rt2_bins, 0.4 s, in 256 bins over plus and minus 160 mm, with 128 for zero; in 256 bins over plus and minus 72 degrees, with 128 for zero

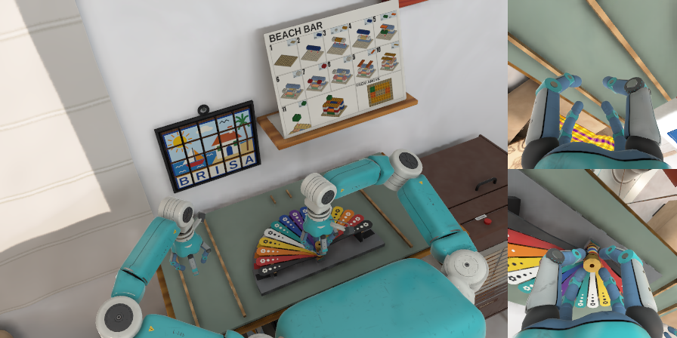R 347 -12 90, 0 1 -100, 17 99 1, 31, tips 0 -22 123, 22 0 123, 0 23 124, -22 0 123. L 449 336 84, 0 0 -100, -3 -100 0, 45, tips 0 29 123, 30 0 123, 0 -29 123, -29 0 123. Base. Camera -361 352 1061, 73 -21 -64, -36 -93 -11

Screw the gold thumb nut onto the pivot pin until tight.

0 128 128 128 128 128 126 201 128 131 128 125 128 127 128 124 127 130 128 128 128 128 128 128 128 128 164 128 128 128 128 128 128 128 128 128 128 128 128 128 128 128
